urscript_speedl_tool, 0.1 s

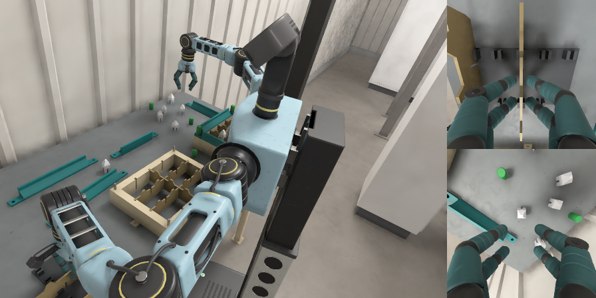R -89 608 1352, 0 100 0, -99 0 -11, 38, tips 19 -27 131, 19 27 131, -19 27 131, -19 -27 131. L -247 707 415, 0 100 0, -84 0 54, 12, tips 19 14 131, 19 -14 131, -19 -14 131, -19 14 131. Base. Camera 760, 10 57 81, 99 -17 0

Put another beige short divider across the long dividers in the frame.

speedl(in_tool([0.000, 0.000, 0.000, 0.00, 0.00, 0.00]), a=5) # right
rq_move(168) # right
set_thumb([0.000, 0.000, 0.000]) # right
set_index([0.000, 0.000, 0.000]) # right
set_middle([0.000, 0.000, 0.000]) # right
set_ring([0.000, 0.000, 0.000]) # right
speedl(in_tool([0.000, 0.000, 0.000, 0.00, 0.00, 0.00]), a=5) # left
rq_move(249) # left
set_thumb([0.000, -0.013, 0.000]) # left
set_index([0.000, 0.013, 0.000]) # left
set_middle([0.000, 0.012, 0.000]) # left
set_ring([0.000, -0.012, 0.000]) # left
set_base([0.000, 0.000, 0.00])
